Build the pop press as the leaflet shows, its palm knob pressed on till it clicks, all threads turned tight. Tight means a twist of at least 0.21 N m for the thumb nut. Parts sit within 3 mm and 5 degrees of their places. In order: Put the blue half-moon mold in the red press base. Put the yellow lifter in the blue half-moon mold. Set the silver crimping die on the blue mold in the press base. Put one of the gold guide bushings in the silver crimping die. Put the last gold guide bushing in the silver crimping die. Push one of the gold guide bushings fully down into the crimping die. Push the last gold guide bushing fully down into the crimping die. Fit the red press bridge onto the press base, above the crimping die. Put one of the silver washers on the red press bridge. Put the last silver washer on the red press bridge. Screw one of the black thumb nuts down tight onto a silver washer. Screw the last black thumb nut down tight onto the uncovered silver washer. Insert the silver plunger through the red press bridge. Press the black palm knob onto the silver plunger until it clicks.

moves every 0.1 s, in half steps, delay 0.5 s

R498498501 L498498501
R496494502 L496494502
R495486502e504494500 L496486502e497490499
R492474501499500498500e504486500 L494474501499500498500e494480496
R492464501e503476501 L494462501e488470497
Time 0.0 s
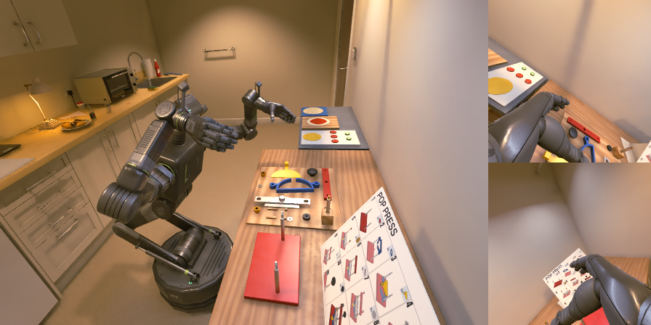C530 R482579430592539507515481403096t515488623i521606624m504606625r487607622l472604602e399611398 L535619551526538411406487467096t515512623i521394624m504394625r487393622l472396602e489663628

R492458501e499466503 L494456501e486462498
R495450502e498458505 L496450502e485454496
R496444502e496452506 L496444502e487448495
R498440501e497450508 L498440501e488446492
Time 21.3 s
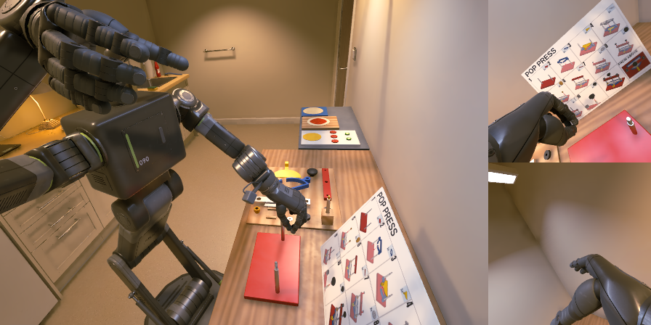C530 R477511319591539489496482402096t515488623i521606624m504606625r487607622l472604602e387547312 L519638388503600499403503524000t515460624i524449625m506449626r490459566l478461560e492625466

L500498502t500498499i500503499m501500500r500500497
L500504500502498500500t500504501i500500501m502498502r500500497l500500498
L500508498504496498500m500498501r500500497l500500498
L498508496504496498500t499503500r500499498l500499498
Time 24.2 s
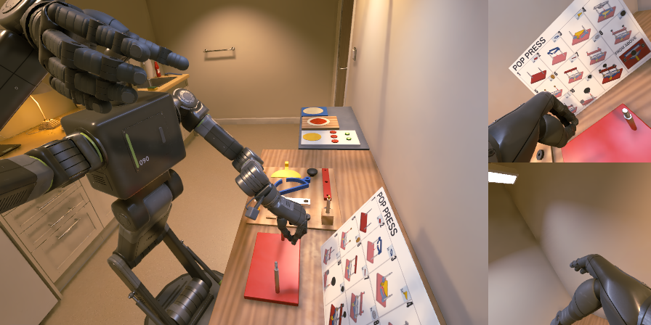C530 R477511320591539489496482402096t515488623i521606624m504606625r487607622l472604602e387547312 L520649388502600502403502524000t515458622i524450626m505450625r490458560l478459555e490628468

L500476512500506500500t500501501i499500500m500499500r500501501
L503454526500514500500t500507501i501493501m500492500r500501503l500500501
L508442554498522502500t500514501i501490500m500484500r500501505l500500502e530484553
L513450581500526502500t500515501i501483501m501484500r500501505e531486583
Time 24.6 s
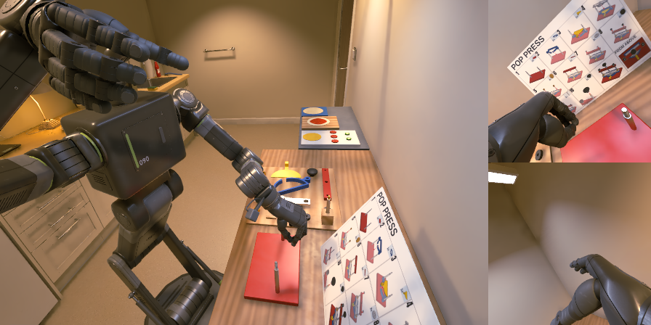C530 R477511320591539489496482402096t515488623i521606624m504606625r487607622l472604602e387547312 L520650388502600502403502524000t515458622i524450626m505451625r490458560l478459555e489629468

L514464601500528502500i500485500r500500502l500500502e522490605
L516476611500528500500i499492499r500500501l501501503e511490621
L516488615500530500500t500501500
L518496615500530502500t500499501l500501501
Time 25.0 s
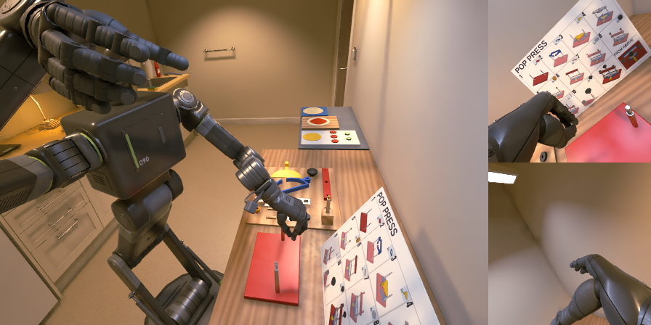C530 R477511319591539489496482402096t515488623i521606624m504606625r487607622l472604602e387547312 L520645390502600502405502530000t515462623i524448626m505446625r491459562l478459556e491628470

L516502613500530502500t500499501
L516508613500528502500
L518512615500530502500
L518516613500530502500
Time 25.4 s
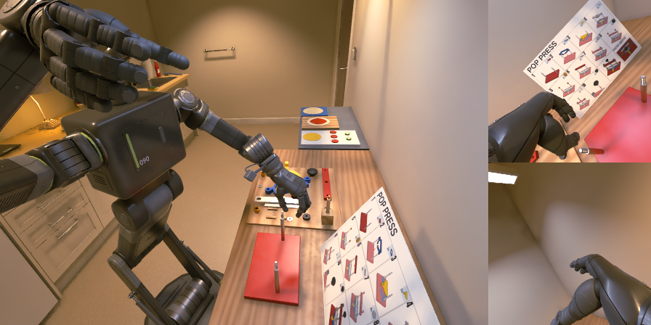C530 R478511320591539489496482402096t515488623i521606624m504606625r487607622l472604602e387547312 L523638410502600501412502547027t515474624i524433626m506433625r491460566l479460559e495625489

L518520613500530500500l501500500
L516524611500528500500
L516528611500528502500
L514532607500530502500
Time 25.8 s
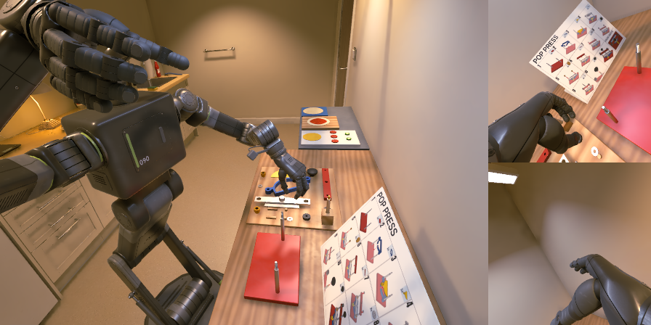C530 R478511320591539489496482402096t515488623i521606624m504606625r487607622l472604602e387547312 L527639432501600501424501564026t515474625i524433625m506433625r491460566l478461559e492621516

L516538603500530502500
L516544601500530500500
L516552593500528500500
L513560583500526500500
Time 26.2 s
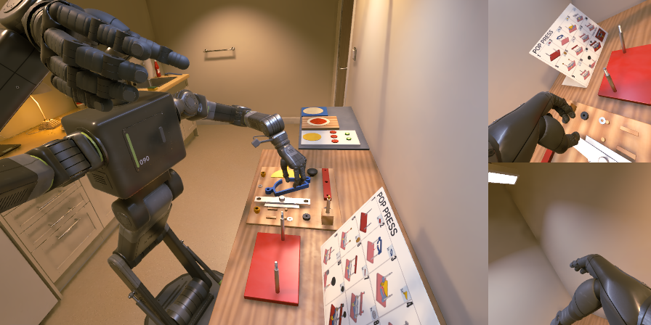C530 R478511320591539489496481402096t515488623i521606624m504606625r487607622l472604602e387547312 L530644454501600500438500579026t515474625i524433625m506433625r491460566l479461559e483607542

L508562554500522502500
L503558528500516500500
L500536506
L498514502
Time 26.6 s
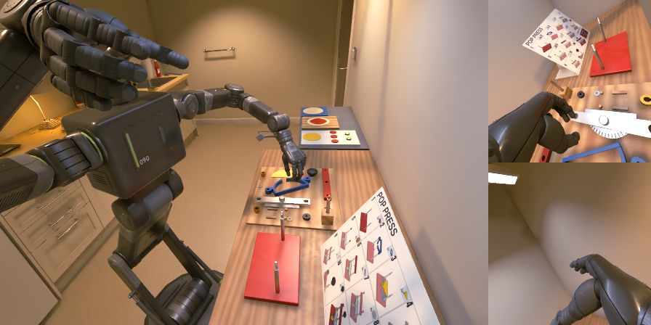C530 R477511320591539489496481402096t515488623i521606624m504606625r487607622l472604602e387547312 L533652475500600500456500590026t515474625i524433625m506433625r491460566l479461559e477586555

hold
hold
hold
L500498498
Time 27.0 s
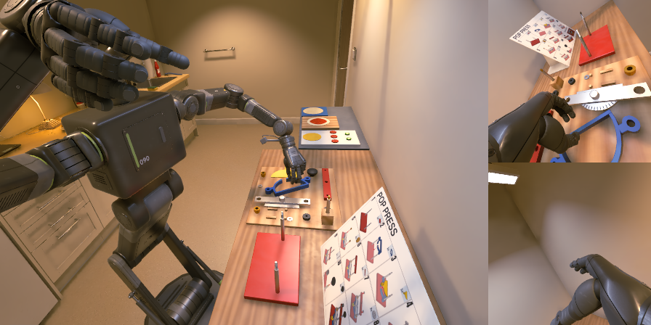C530 R478511320591539489496481402096t515488623i521606624m504606625r487607622l472604602e387547312 L535664485500600500468500595026t515474625i524433625m506433625r491460566l479461559e475586556

L500502498
L500524496500502500500
L500546496500504502500
L500550496
L502538498500502500500
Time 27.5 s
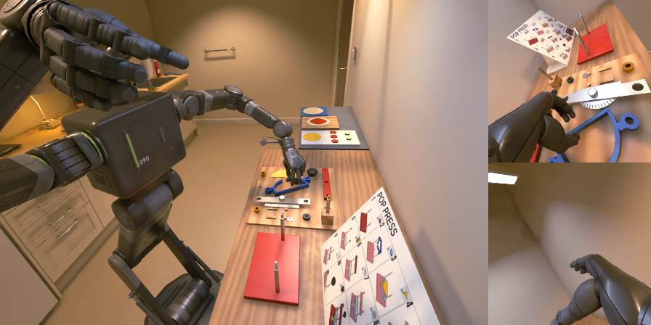C530 R477511320591539489496481402096t515488623i521606624m504606625r487607622l472604602e387547312 L535665485500600500468500595026t515474625i524433625m506433625r491460566l479461559e475588555

L500520498
hold
hold
L498498500
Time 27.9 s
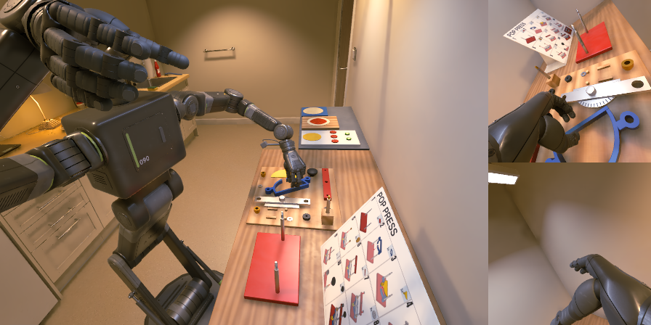C530 R477511320591539489496481402096t515488623i521606624m504606625r487607622l472604602e387547312 L535669485500600500469500595026t515474625i524433625m506433625r491460566l479461559e475594554

hold
Lt500494500i500505500m500505500
hold
Lt500494500i500505500m500505500
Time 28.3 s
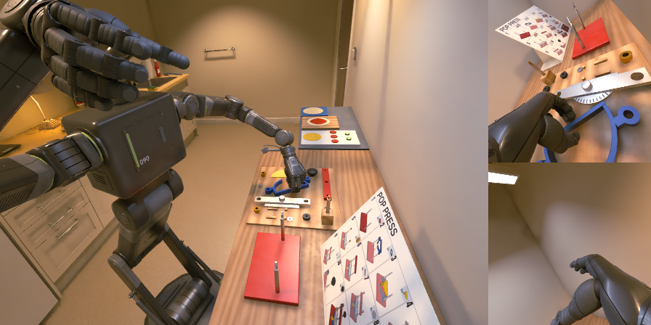C530 R478511320591539489496481402096t515488623i521606624m504606625r487607622l472604602e387547312 L535675484500600500470500595026t515474625i524433625m506433625r491460566l479461559e474599552

Lt500495500i500505500m500505500
Lt500495500i500505500m500505500
Lt500495500i500506500m500505500
Lt500495500i500506500m500505500
Lt500498500i500501500m500505500
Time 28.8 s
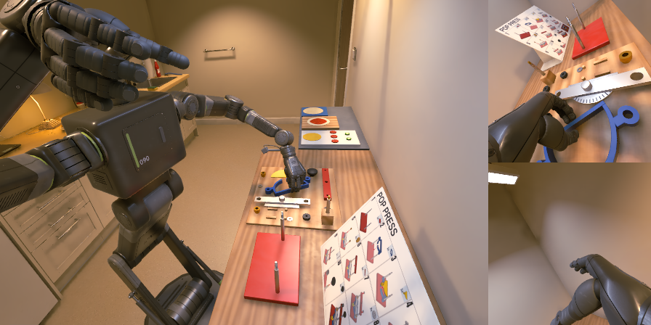C530 R478511320591539489496481402096t515488623i521606624m504606625r487607622l472604602e387547312 L535675484500600500470500595017t515469625i524437625m506437625r491460566l479461559e474599553

Lt501489497i499505498m500504498
Lt504470486i497514494m499512493r499500498l500500498
Lt507455472i495523489m499520487r500500497
Lt508452467i494526486m499523484r500500497l500500497
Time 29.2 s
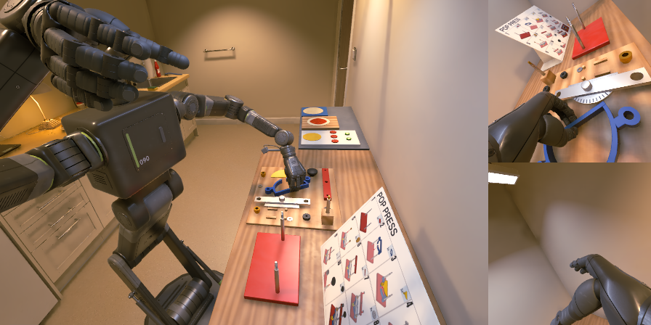C530 R478511320591539489496481402096t515488623i521606624m504606625r487607622l472604602e387547312 L535675484500600500470500595006t515464625i524443626m506442626r491460566l479461559e474599553

Lt508453468i494527486m499524485r500500497
Lr500500497l501499498
Lr500500497l501499498
Lr500500497l500499498
hold
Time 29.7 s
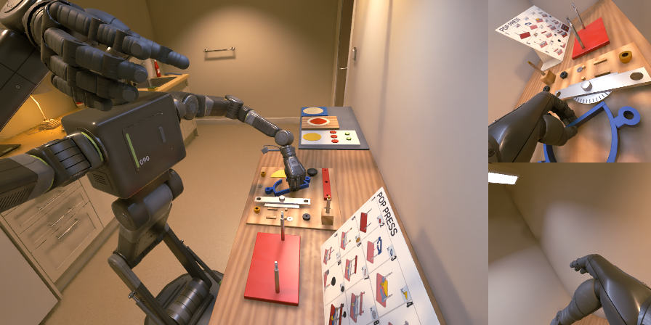C530 R478511320591539489496481402096t515488623i521606624m504606625r487607622l472604602e387547312 L535675484500600500470500595002t515461624i524444626m505444625r490460564l479461558e474599553

Li494527485m498524484r500499497l500500498
hold
Ll500499498
hold
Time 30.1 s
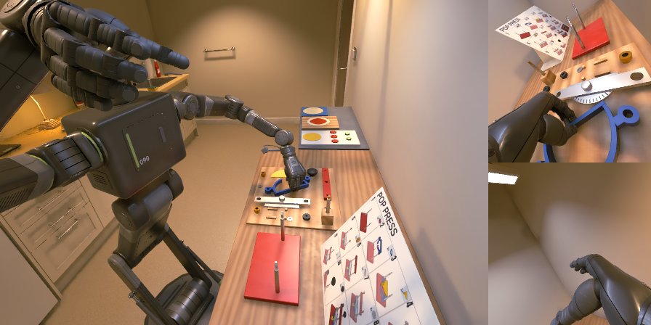C530 R478511320591539489496481402096t515488623i521606624m504606625r487607622l472604602e387547312 L535675484500600500470500595001t515460624i524444626m506444625r490460561l479460555e474599553

Lt507454469r499499499l500499499
L500494498
L500486498
L500472500r500498499
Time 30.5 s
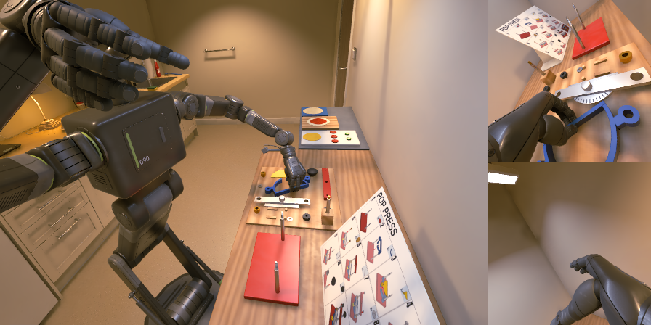C530 R478511320591539489496481402096t515488623i521606624m504606625r487607622l472604602e387547312 L535675484500600500470500595001t515460624i524444626m506444625r491459557l479460552e474599553

L498458500
L498452500
L500450498
L498464498
L500480498
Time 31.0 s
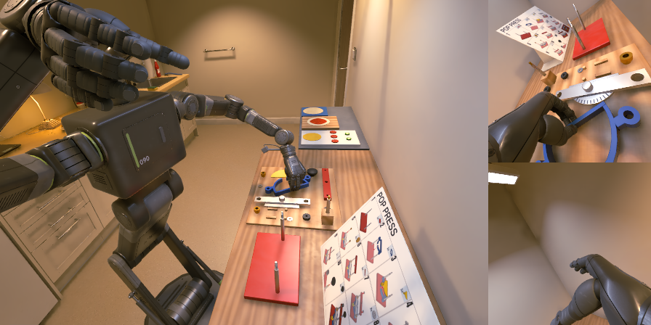C530 R478511320591539489496481402096t515488623i521606624m504606625r487607622l472604602e387547312 L535673484500600500470500595001t515460624i524444626m506444625r490458556l478458551e474598553

hold
hold
L498498500
hold
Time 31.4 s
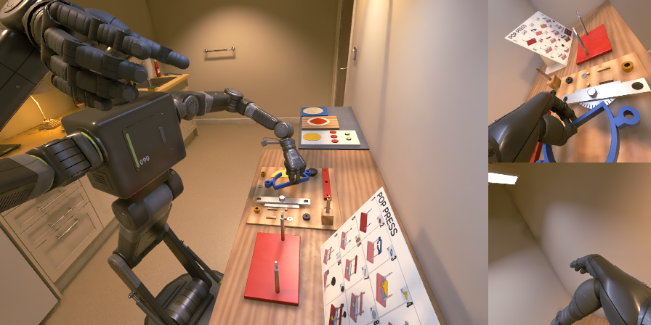C530 R478511320591539489496481402096t515488623i521606624m504606625r487607622l472604602e387547312 L535665484500600500470500595001t515460624i524444626m506444625r490457555l478458551e475591555

hold
hold
hold
L500498498
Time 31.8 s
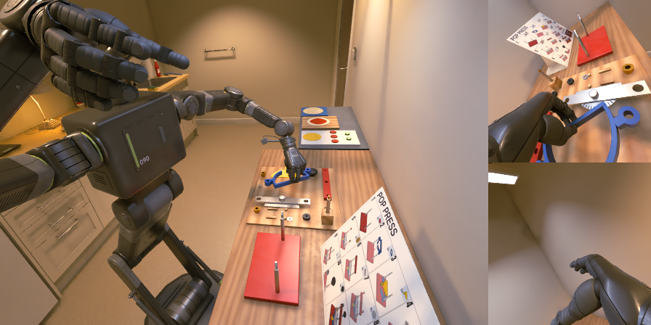C530 R478511320591539489496481402096t515488623i521606624m504606625r487607622l472604602e387547312 L535664484500600500470500595001t515460624i524444626m506444625r490457555l478458551e475589555

L500498496
hold
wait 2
L496474490500494500500
L495450478500486500500
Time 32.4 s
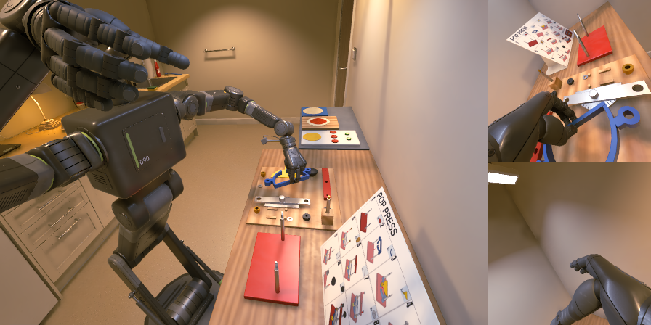C530 R478511320591539489496481402096t515488623i521606624m504606625r487607622l472604602e387547312 L535664484500600500470500595001t515460624i524444626m506444625r490457555l478458551e475589555

L492430454500476500500
L487428431500472500500
L481434411498468500500
L482442401498466500500
L482452395498466500500
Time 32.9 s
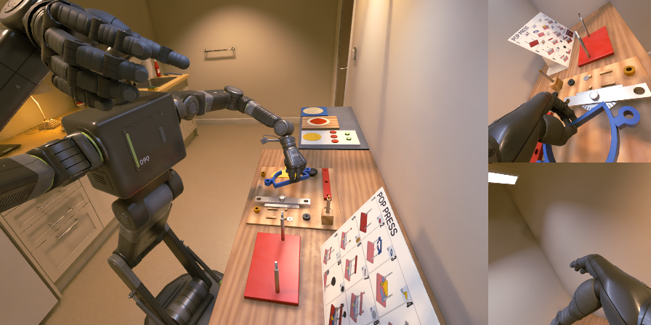C530 R478511320591539489496481402096t515488623i521606624m504606625r487607622l472604602e387547312 L535661483500600500468500595001t515460624i524444626m506444625r490457555l478458551e475589555

L484456391498466500500
L482462389498466500500
L482464389498466500500
L480468387500466500500
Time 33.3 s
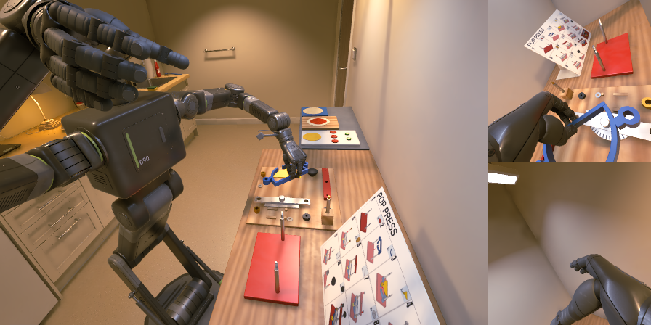C530 R477511320591539489496481402096t515488623i521606624m504606625r487607622l472604602e387547312 L532648469500600499450500587001t515460624i524444626m506444625r490457555l478458551e477586554

L480470387500466500500
L478474387500466498500
L480476387498466498500
L478480387498466498500
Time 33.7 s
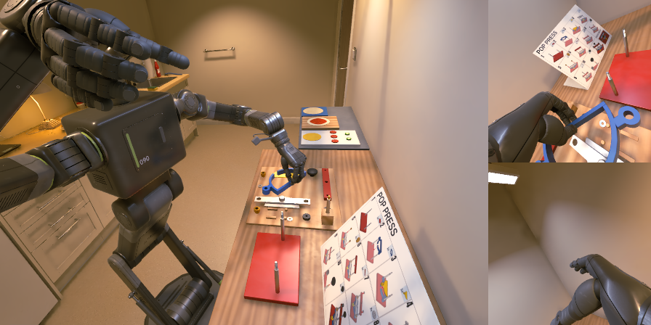C530 R478511320591539489496481402096t515488623i521606624m504606625r487607622l472604602e387547312 L530641451500600498434501575001t515460624i524444626m506444625r490457555l478458551e484606541

L478482389500468500500
L478488389500468500500
L478490389498468498500
L482500403498472498500
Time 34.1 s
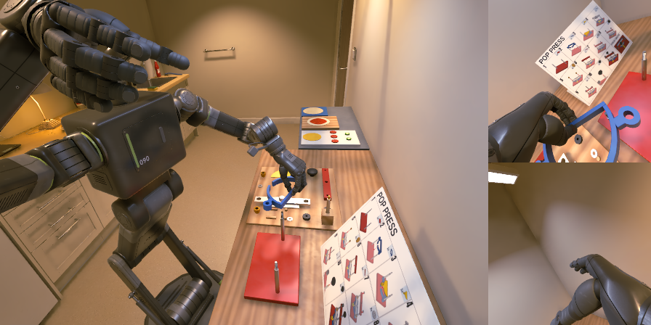C530 R478511320591539489496482402096t515488623i521606624m504606625r487607622l472604602e387547312 L525635426501600498417502555001t515460624i524444626m506444625r490457555l478458551e494619515

L483508421498476498500e495484414
L490524454500484500500e504482458
L497532482e504492492
L500524500498498500500
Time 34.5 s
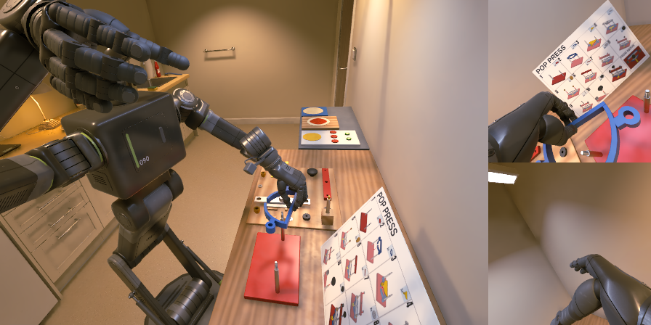C530 R478511320591539489496482402096t515488623i521606624m504606625r487607622l472604602e387547312 L522632403502600497406502535001t515460624i524444626m506444625r490457555l478458551e497623485

hold
hold
L500498502
hold
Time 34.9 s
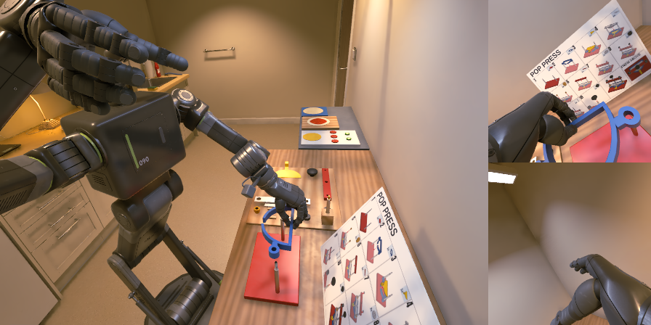C530 R477511319591539489496482402096t515488623i521606624m504606625r487607622l472604602e387547312 L519635389503600498402503521001t515460624i524444626m506444625r490457555l478458551e496621468

L500504502
L500516502502500500500
L502524502
L500522502
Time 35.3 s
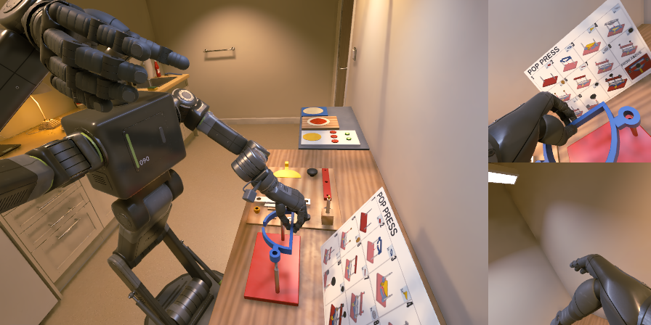C530 R478511320591539489496482402096t515488623i521606624m504606625r487607622l472604602e387547312 L519638389503600497402504521001t515460624i524444626m506444625r490457555l478458551e496621469

L500514502
hold
hold
hold
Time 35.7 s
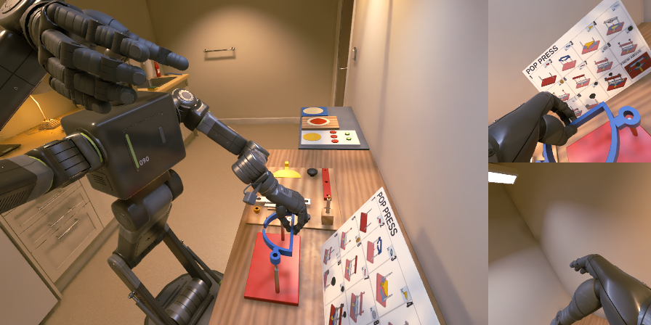C530 R477511320591539489496482402096t515488623i521606624m504606625r487607622l472604602e387547312 L519640388503600498402504521001t515460624i524444626m506444625r490457555l478458551e496622469

hold
hold
hold
L500496506
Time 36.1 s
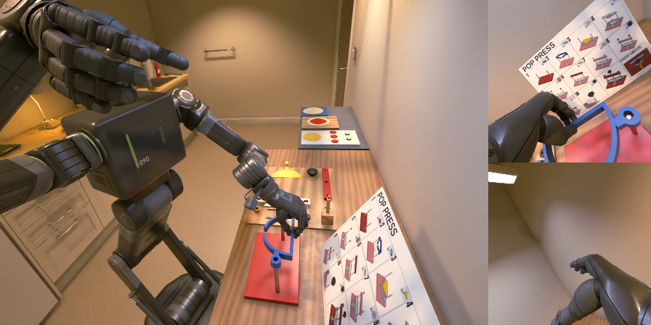C530 R477511320591539489496482402096t515488623i521606624m504606625r487607622l472604602e387547312 L520643388503600498402504521001t515460624i524444626m506444625r490457555l478458551e495623469

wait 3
L498512502
L498524502
L498530502t507455470i493527485
L498522502498500500500
L498516502
L498512502
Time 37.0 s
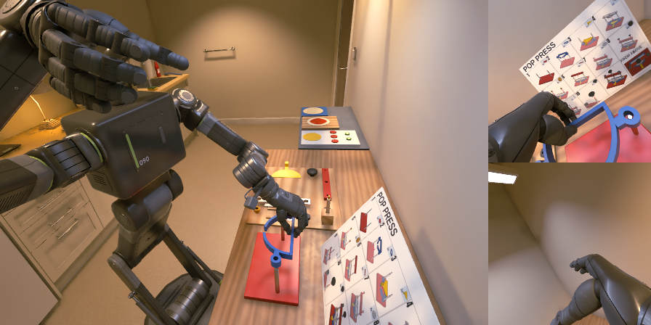C530 R477511320591539489496482402096t515488623i521606624m504606625r487607622l472604602e387547312 L520643389503600498402504521001t515460624i524444626m506444625r490457555l478458551e495623470

L500506502
hold
hold
hold
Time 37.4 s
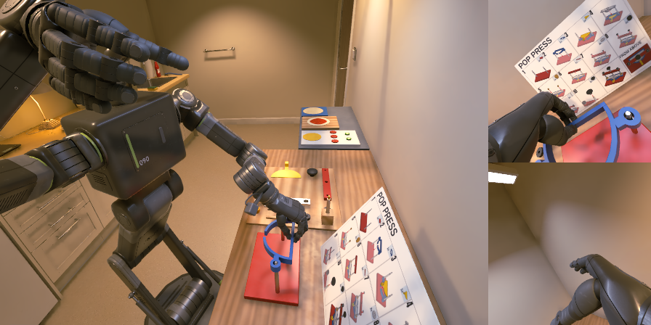C530 R477511320591539489496482402096t515488623i521606624m504606625r487607622l472604602e387547312 L519648389503600498402504521001t515460624i525445626m506444625r490457555l478458551e494625471

L500492504
L500484504
L500480504
L498480502
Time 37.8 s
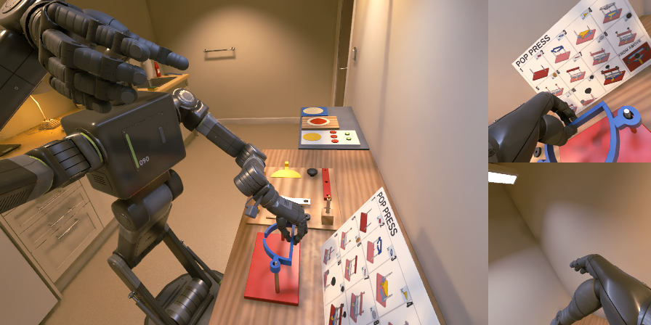C530 R477511320591539489496482402096t515488623i521606624m504606625r487607622l472604602e387547312 L519650388503600497402504521001t515460624i525445626m506444625r490457555l478458551e493626471

L498486502
hold
hold
hold
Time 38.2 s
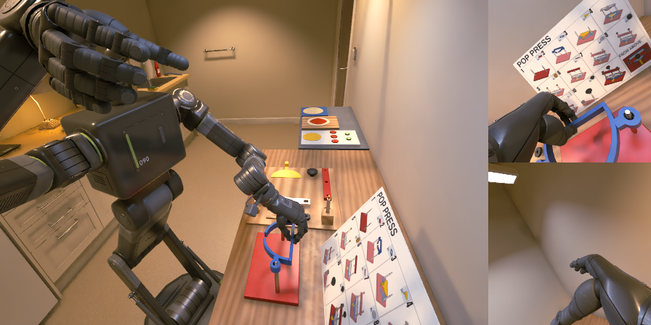C530 R478511319591539489496482402096t515488623i521606624m504606625r487607622l472604602e387547312 L520648389503600497402504521001t515461624i525445626m506444625r490457555l478458551e493626471

L500504504500498502500
L500510504500496502500
L500510502
L500502500500498500500
L500498502
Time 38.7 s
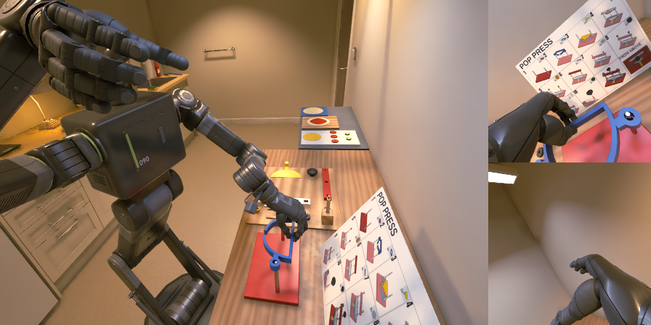C530 R477511320591539489496482402096t515488623i521606624m504606625r487607622l472604602e387547312 L519646389503600497402504521001t515461624i525445626m506444625r490457555l478458551e494625470

hold
L502498504
hold
L500498504
